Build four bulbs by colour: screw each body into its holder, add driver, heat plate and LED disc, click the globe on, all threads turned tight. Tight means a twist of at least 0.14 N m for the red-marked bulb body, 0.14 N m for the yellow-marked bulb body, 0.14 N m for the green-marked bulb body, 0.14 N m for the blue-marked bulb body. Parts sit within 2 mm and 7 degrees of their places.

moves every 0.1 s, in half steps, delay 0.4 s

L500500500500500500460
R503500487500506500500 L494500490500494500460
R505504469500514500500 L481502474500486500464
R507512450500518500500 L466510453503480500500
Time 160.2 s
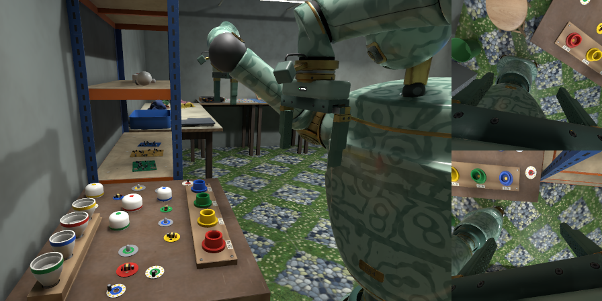C516 R501525503500600501452499588110e503488433 L539535370501600500452500588110e573481307

R509526433500520500500 L454522436503478500500
R509544427499520498500 L445530426500478500500
R508558428499520498500 L443534423498480501500
R507568434499520498500 L441536424498478501500
R509572440499520498500 L443538423498478501500
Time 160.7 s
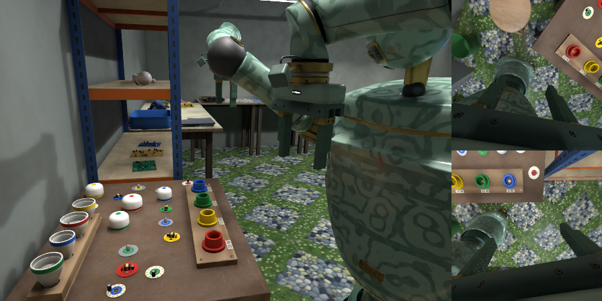C516 R502528493499600501463499593110e502493423 L532538361501600501441500580068e573484302

R507574447498520501500 L443540423498480501500
R507574452498520501500 L441540424501480502500e488544476
R506562464499518498500 L443542425501478502500e488546479
R504546473499518498500 L445544426498478501500e484542487
R503528485499514498500 L444544427498478501500
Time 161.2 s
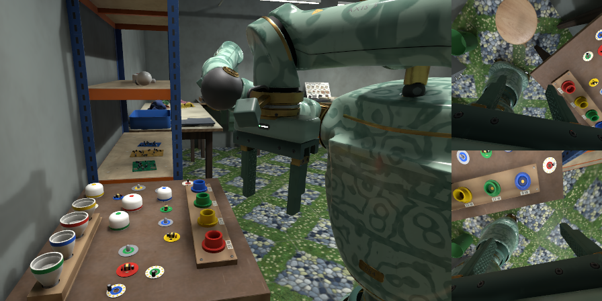C516 R503547475500600501481499598110e500513406 L516549340501600501426500567068e572494294

L444546427498480501500
R503502500 L445552429498480501500
L446554430498478501500
L449556433500478503500
L453558441500480503500
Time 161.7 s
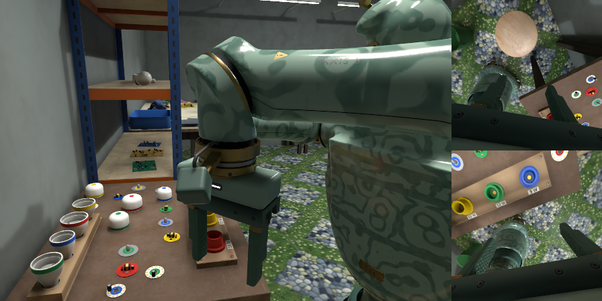C516 R504558469501600500495500600110e501525400 L501561320501600501414501551068e567506291

L462554451498478501500
L474546469498478501500
L486530486500484503500
L493512495
L500500500498500501500
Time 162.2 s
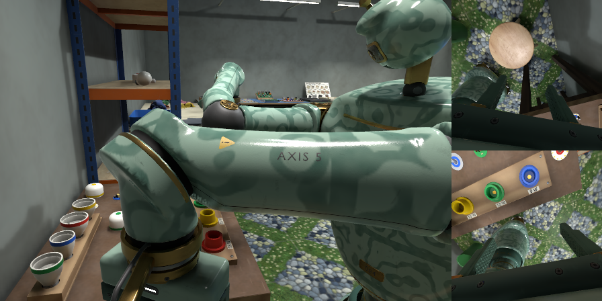C516 R504558469501600500495500600110e501525400 L487578302502600501405501530068e559519296

hold
hold
hold
hold
L500496503
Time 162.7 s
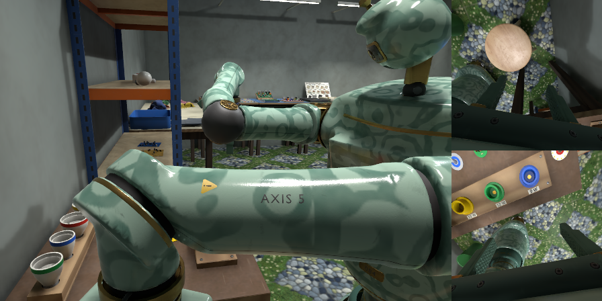C516 R504558469501600500495500600110e501525400 L486581301500600501403500525068e558522297

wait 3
R502498499 B500499499
B502493494
B505483484
B508472473
B511461463
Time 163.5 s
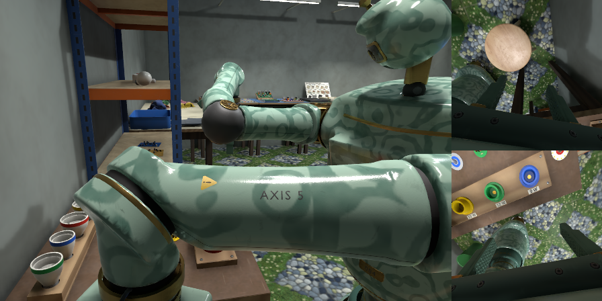C516 R504558469501600500495500600110e501525401 L485581301500600501403500526068e558522297

B513452456
B514445450
B515440445
R501500504 B516437442
L501498502 B516438442
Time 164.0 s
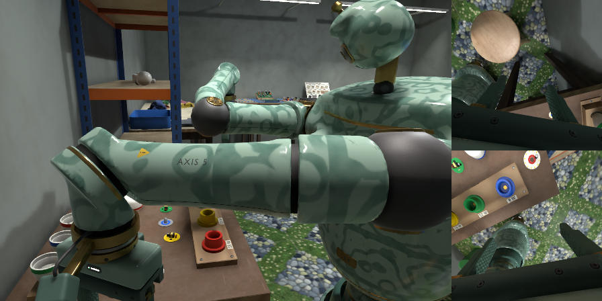C516 R500558494501600500506500600110e490525426 L463581329500600501407500536068e535522318

B515440444
B515443448
B513450454
R503498497501500502500 B511459461
B509469471
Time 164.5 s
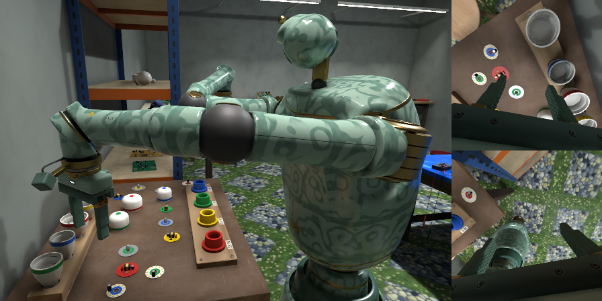C516 R500558544501600500527500596110e475525480 L429581391501600501417500555068e496522365

B506479480
B503490491
B500500500
R500496494 B501498499
hold
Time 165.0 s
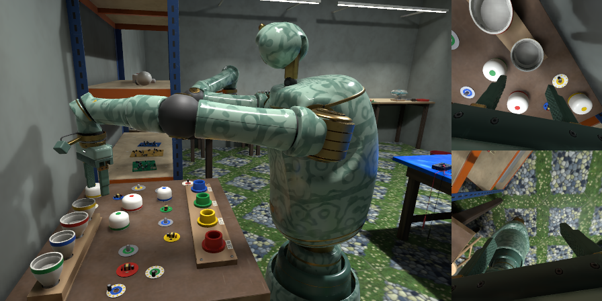C516 R506559575500600500539500592110e473525514 L415581432501600500424501566068e478522397

hold
hold
hold
hold
hold
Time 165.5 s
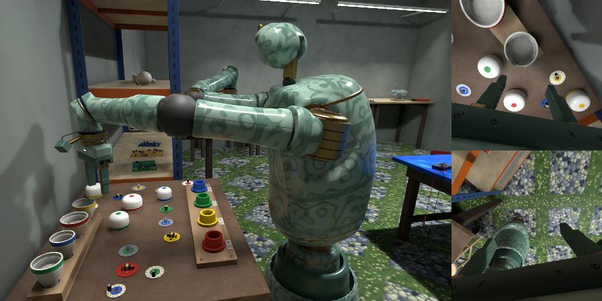C516 R506558575500600500539500592110e473525514 L415581432501600500424500566068e478522397

hold
hold
hold
hold
hold
hold
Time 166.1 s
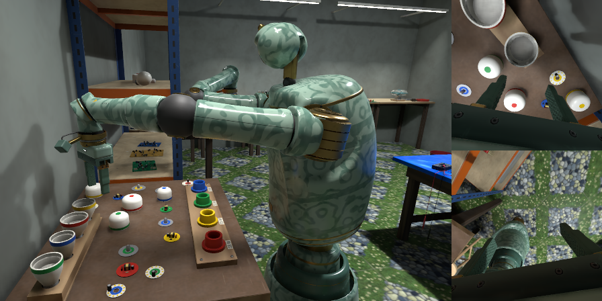C516 R506558574500600500539500592110e472525514 L415581431501600501424500565068e478522396

hold
R503480500500504500500 L497490487
R504456502500508500500 L491484474
R502500499500500500500 L503500503
hold
L505504509
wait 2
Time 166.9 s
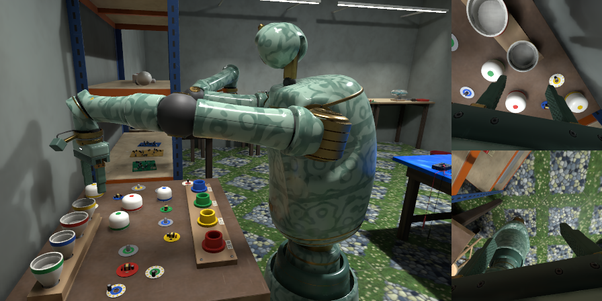C516 R506557574500600500540500592110e473524514 L415580431501600501425500566068e478521396

hold
B498507500
B496519500
B493530499
B492533500
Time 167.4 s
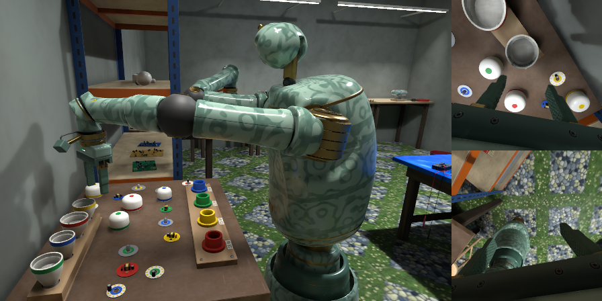C516 R506558574500600500540500592110e473524514 L415580431501600501424500565068e478522396

B493527500
B497514500
hold
hold
hold
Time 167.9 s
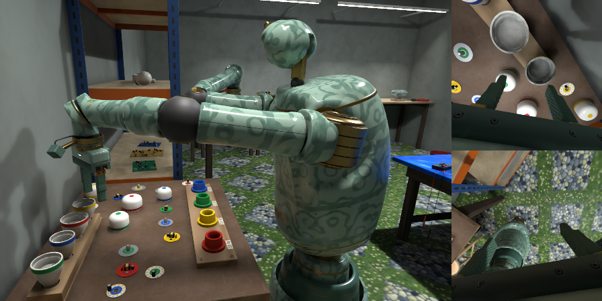C516 R510557560500600500540500592110e476524501 L419580417501600501424500565068e482522382

hold
hold
hold
R503476500500504500500 L497490484500500500504
R506448500500510500500 L490484464
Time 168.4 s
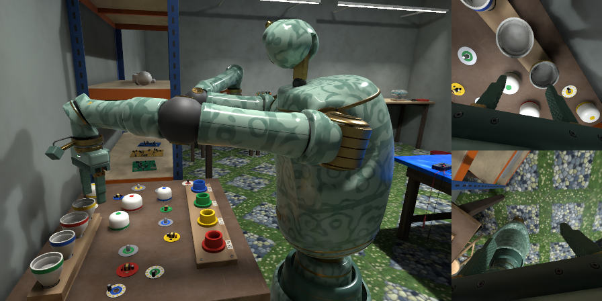C516 R510557560500600500540500592110e477524500 L419580416501600501424500565068e482522382

R514424504500512500500 L486490443
R525410511500512500500 L482504432
R541406518500510500500 L484510438
R557412525500510500500 L488512455
R573426530500512500500 L495506475
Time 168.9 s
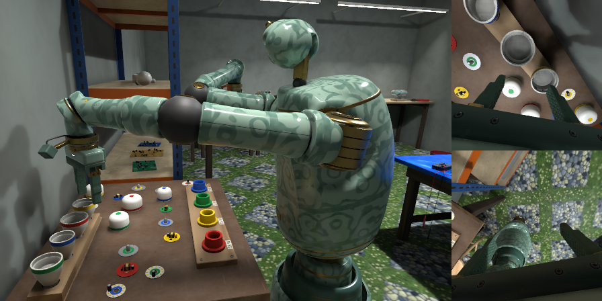C516 R512545561500600500546500589110e478516501 L416579408501600501424500565072e482521379

R585438536500512500500
R593454539500510500500
R600466541500510500500
R597480541499512498500
R593488539500512497500 L500500500
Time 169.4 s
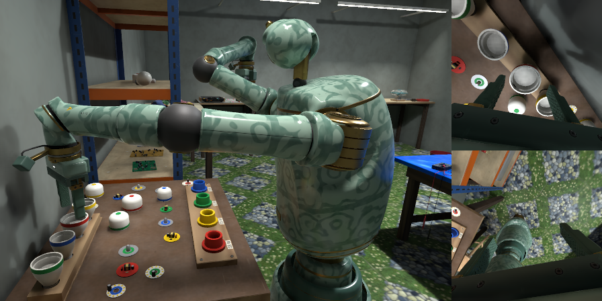C516 R527526567500600500555500584110e486493513 L414581399501600501424500565072e483524377

R577494532502510499500e539478559
R558498522502510499500
R532500513
R511500504
R503500500500500500500
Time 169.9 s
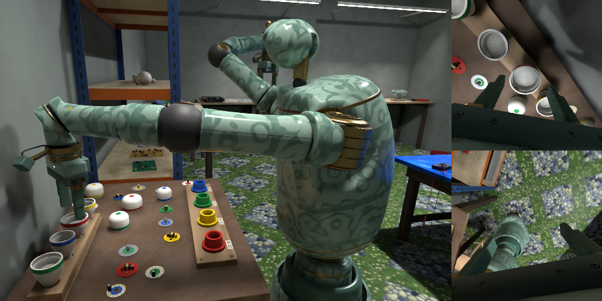C516 R553520578500600500564500577110e498483533 L414581399501600501424500565072e482524377

hold
L503500500
R500498500 L504510499498500501500
L504520499
L503528497
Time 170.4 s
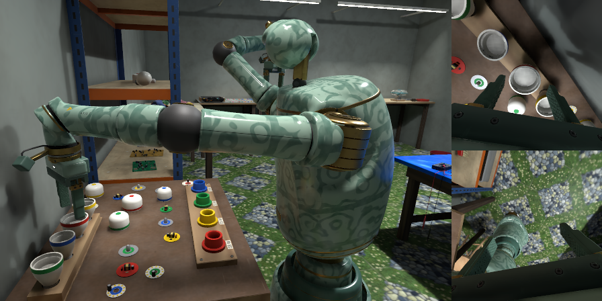C516 R556520579500600500565500576110e500482536 L414581399501600501424500565072e482524377

L502530499
L503532500
L502530499
L500522500
L501514502
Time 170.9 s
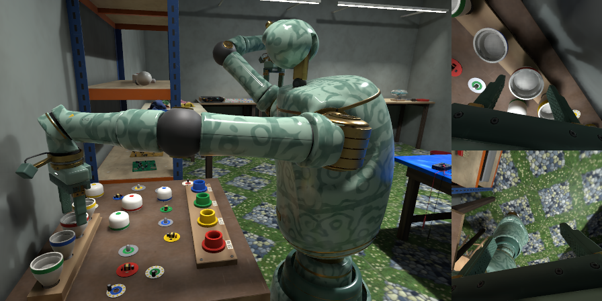C516 R555520579500600500565500576110e500482536 L415588399501600500424500565072e483527375

L500506500
hold
hold
L503498500500500500480
hold
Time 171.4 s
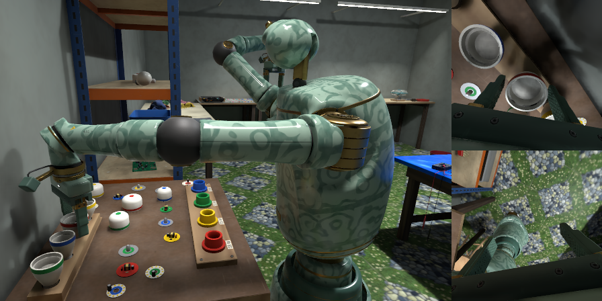C516 R555520579500600500565500576110e500482536 L415593399500600500424500565072e482530375

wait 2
L500496500500500500494
L500480500
L500460500500502500500
L503446500500508500500
L506442500500512500500e503466497
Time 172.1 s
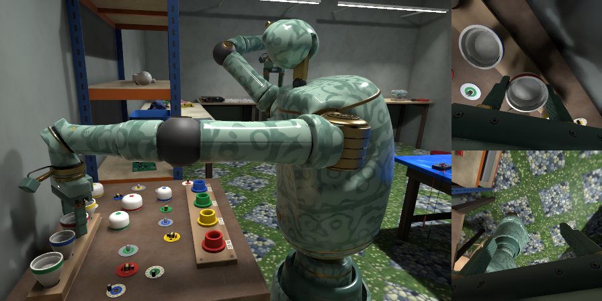C516 R555520579500600500565500576110e500482536 L415592399501600500424500565058e482530375

L527452498500516500500e510462465
L554466496499518498500e521464432
L581476494500516500500e533462409
L601482493502516499500e541466406
L611484493500516497500e547476410
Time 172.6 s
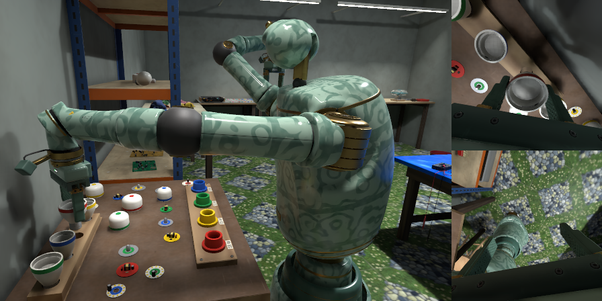C516 R555520579500600500565500576110e500482536 L417580399500600500430500572058e484522372

L613486494500516497500e546482425
L614490496500518497500e550484429
L615492494500518497500e549486438
L611494493500516497500
L613496494500516497500
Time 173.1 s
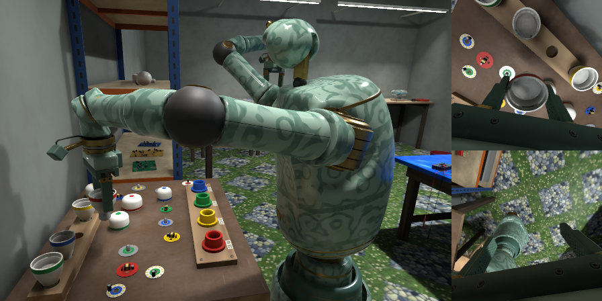C516 R555520579500600500565500576110e500482536 L442575397499600500442500582058e495514348

L613498494500518497500
L613498494500518497500
L610502494500516497500
L603508495500516497500
L581512497499516498500
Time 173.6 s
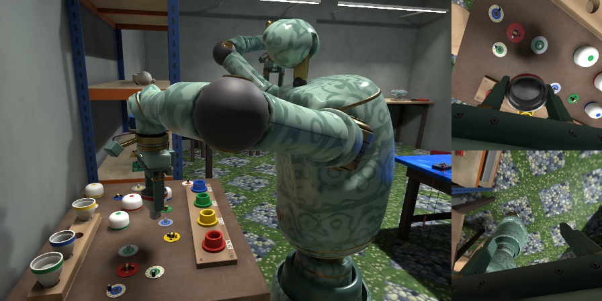C516 R555520579500600500565500576110e500482536 L472573396500600500456500590058e508511333

L558514498499516498500
L531510497
L512502498502504499500
hold
L501500502
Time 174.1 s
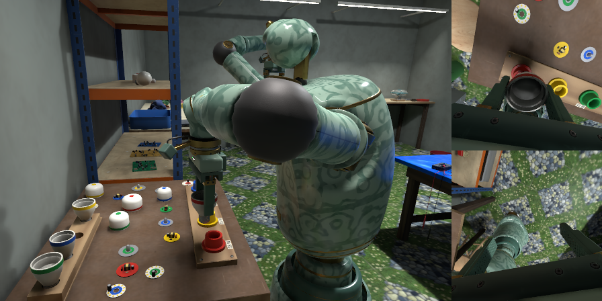C516 R556520579500600500565500576110e500482536 L496575394500600499471501596058e517512326

hold
L500510500
L500518500
L500522500
L501524502
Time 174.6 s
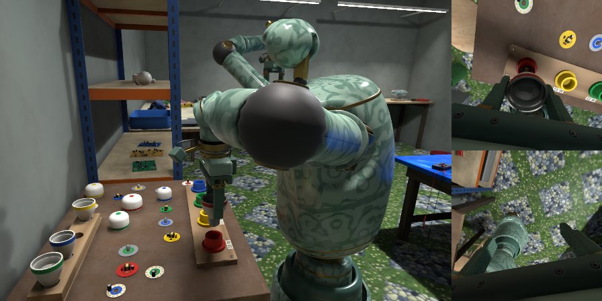C516 R555520579500600500565500576110e500482536 L497576394501600500472500596058e517513325

L500524500
L502522499
L500516500
L500512500500506500500
L500506500498544501500
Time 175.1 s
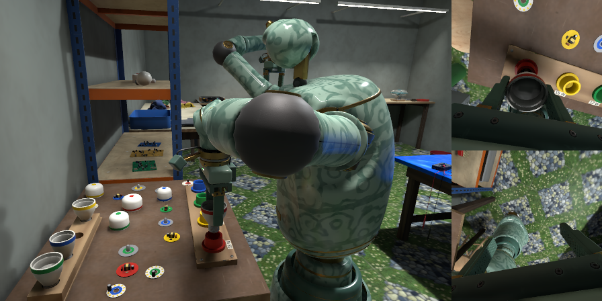C516 R555520579500600500565500576110e500482536 L497581394501600500472500596058e516516325

L501502502500582500500
L501502502500600500500
L501502502500602500500
L501502502500604500500
L501502502500604500500
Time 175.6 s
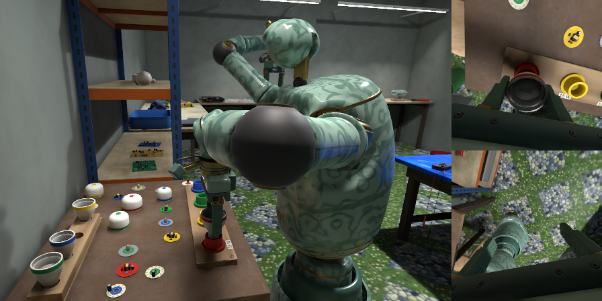C516 R556520579500600500565500576110e500482536 L497585394500600500495500600058e515520325

L501502502500602500500
L501502502500606500500
L501502502500604500500
L501502502500604500500
L503502503501604502500
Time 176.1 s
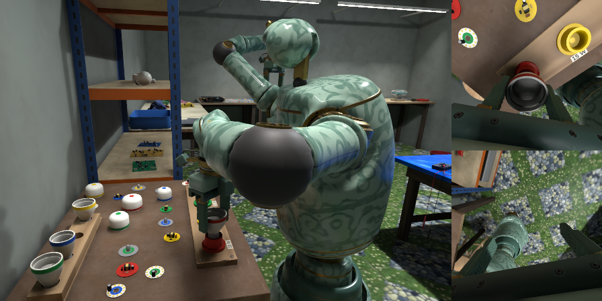C516 R555520579500600500565500576110e500482536 L497585394501600500579499562058e515525324

L503502503501604502500
L503502503501606502500
L503502503501604502500
L503502503501602502500
L503502503501604502500
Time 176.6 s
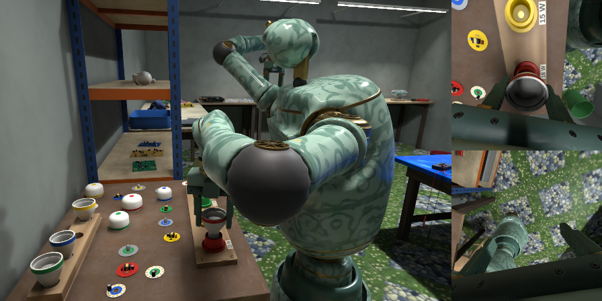C516 R555520579500600500565500576110e500482536 L497585394501600500595499469058e515530324

L503502503501606502500
L503502503501604502500
L504502502501604502500
L504502502502604499500
L504502502502604499500
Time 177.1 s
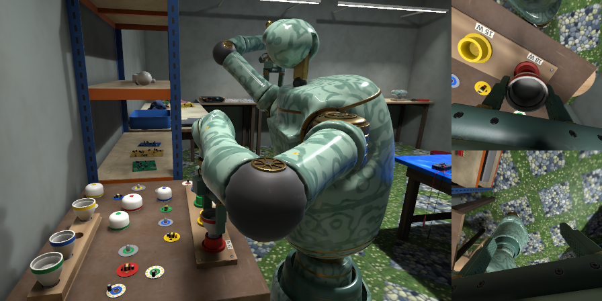C516 R555520579500600500565500576110e500482536 L497585394501600499528499404058e514536324

L504502502502604499500
L504502502502604499500e500534506
L503502500502604499500
L503502500502604499500
L503502500500596500500
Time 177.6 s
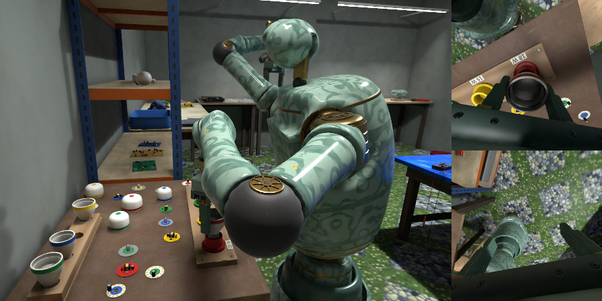C516 R555520579500600500565500576110e500482536 L497585394500600499436500423058e514542325

L503502500500560500500
L503500500502522499500
hold
hold
L503500500500502500510
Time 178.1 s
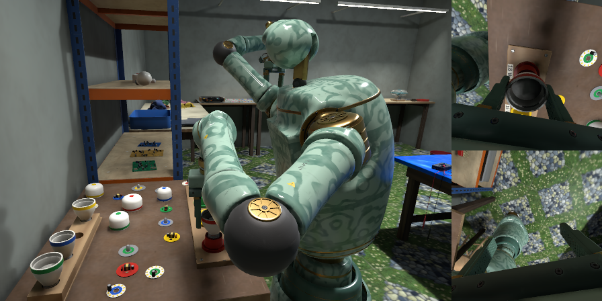C516 R555520579500600500565500576110e500482536 L497585394500600499400500503058e514548327

hold
hold
hold
L500500500500492500500
L500500500500456500500
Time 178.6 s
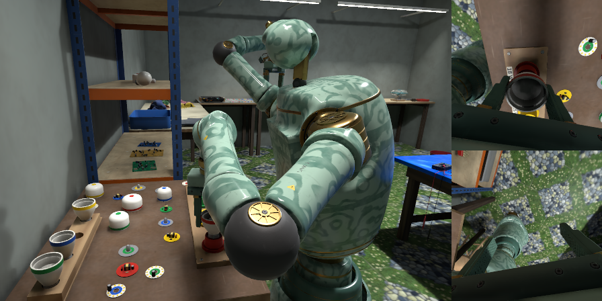C516 R555520579500600500565500576110e500482536 L497585394500600500400500508068e514549326

L500500500500418500500
L500498500500400500500
L500498500500398500500
L500498500500396500500
L503500500500396500500e502482496
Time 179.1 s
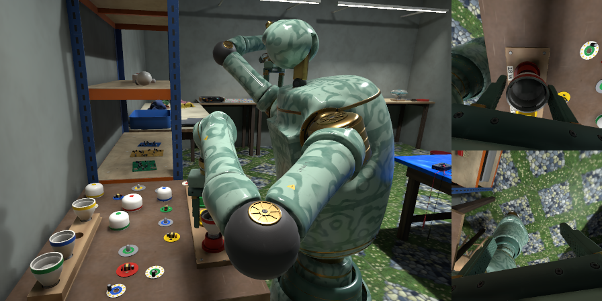C516 R555520579500600500565500576110e500482536 L497586394500600500403500477068e514546326

L503500500500398500500
L500498500500398500500
L500498500500396500500
L500500500500396500500
L502500499500398500500
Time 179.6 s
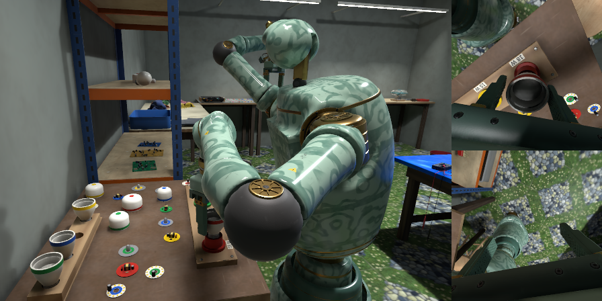C516 R555520579500600500565500576110e500482536 L497586394501600499464500407068e514540325

L502498499500398500500
L501498502500398500500
L501498502500398500500
L500500500500396500500
L502500499500398500500
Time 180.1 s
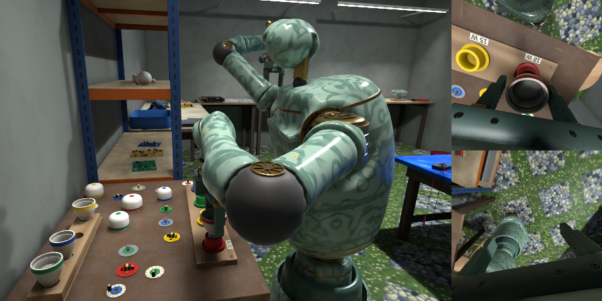C516 R555520579500600500565500576110e500482536 L497585394501600499557499418068e514533324

L502498499500398500500
L500498500500396500500
L500500500500398500500
L501500502500398500500
L501498502500398500500
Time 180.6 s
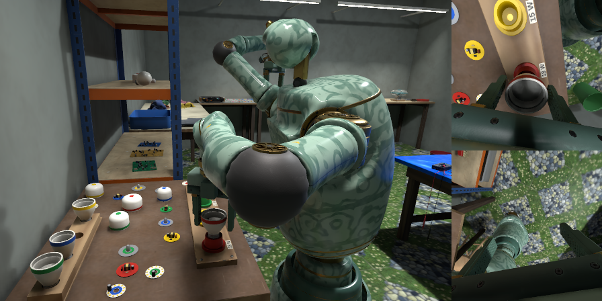C516 R555520579500600500565500576110e500482536 L497585394501600500600499501068e515528324

L500498500500398500500
L500498500500398500500
L502500499500398500500
L502500499501396502500
L501498502501396502500
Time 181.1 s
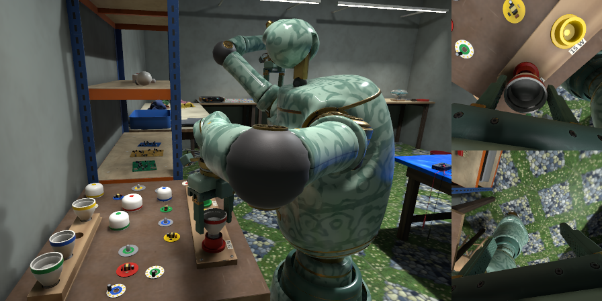C516 R555520579500600500565500576110e500482536 L497585394501600499564500577068e514522325

L500498500500396500500
L500500500502406499500
L500500500502440499500
L502498499500480500500
hold
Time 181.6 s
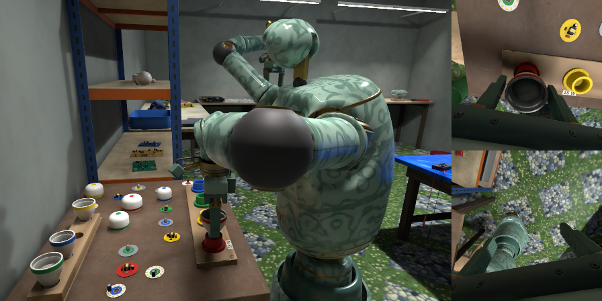C516 R555520579500600500565500576110e500482536 L497585394500600499463501593068e515517326

L501500502500500500484
hold
hold
hold
L500500500500508500494
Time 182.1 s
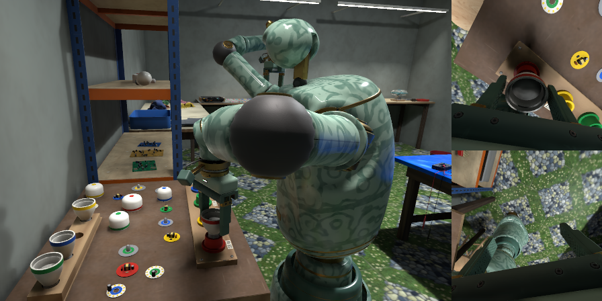C516 R555520579500600500565500576110e500482536 L497585394501600500439501580066e515516326

L500500500500544500500
L500500500500584500500
L501500502500602500500
L501500502500604500500
L501500502500606500500
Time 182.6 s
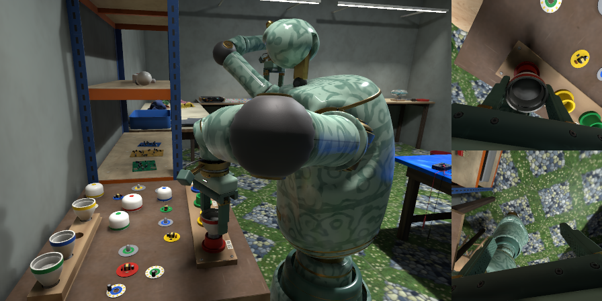C516 R556520579500600500565500576110e500482536 L497585394501600500451501587058e515516325

L501500502500604500500
L501500502500604500500
L500500503500606500500
L500500503500602500500
L500500503500604500500
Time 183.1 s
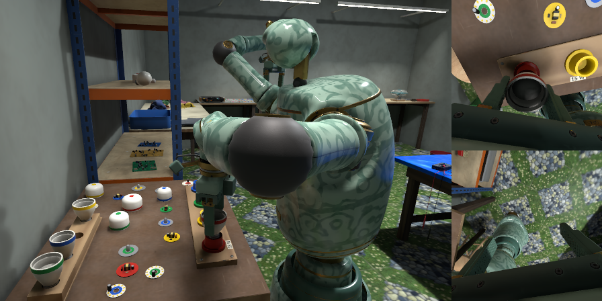C516 R555520579500600500565500576110e500482536 L497586394501600500543500590058e515522325

L501500502500606500500
L503500503501604502500
L503500503500604500500
L503500503500604500500
L503500503500604500500
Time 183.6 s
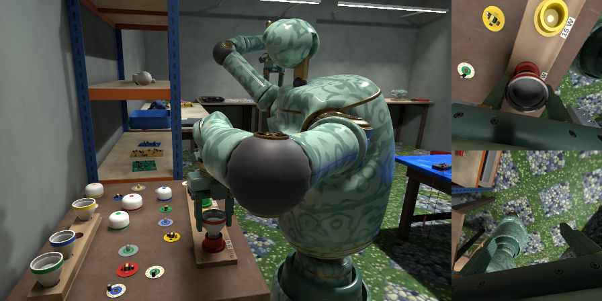C516 R555520579500600500565500576110e500482536 L497586394501600499599499513058e515527324

L503500503500606500500
L503500503500604500500
L503500503500604500500
L503500503500606500500
L504500502500606500500e500530503
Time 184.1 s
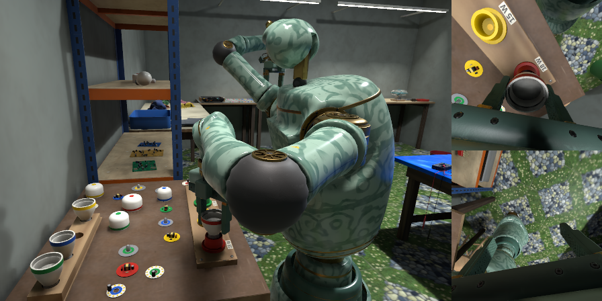C516 R555520579500600500565500576110e500482536 L497586394501600499559499420058e514532324

L504500502500606500500
L504500502500604500500
R503500500 L504500502500606500500
L504500502500604500500
L503500500500606500500
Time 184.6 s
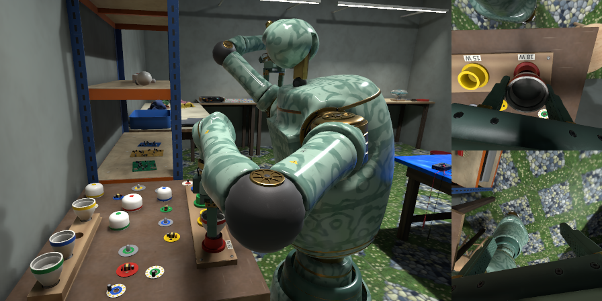C516 R555520579500600500565500576110e500482536 L497586394501600499476500403058e514539325

L503500500500606500500
L503500500500604500500
L503500500500602500500
L503500500500604500500e499534508
L503500500500598500500
